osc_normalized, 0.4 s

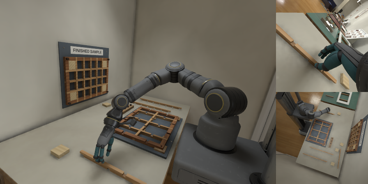R 425 195 847, 0 0 -100, 2 100 0, 25, tips 13 21 105, 20 58 105, 6 58 105. Base. Camera 154 546 1236, 39 -88 -27, -90 -43 9

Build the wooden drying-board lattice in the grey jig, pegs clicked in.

[-0.007, 0.000, -0.133, -0.001, 0.000, -0.014, 0.57, 0.001, 0.036, 0.000, 0.000, -0.026, 0.000, -0.004, -0.026, 0.000, 0.000, 0.000, 0.000]
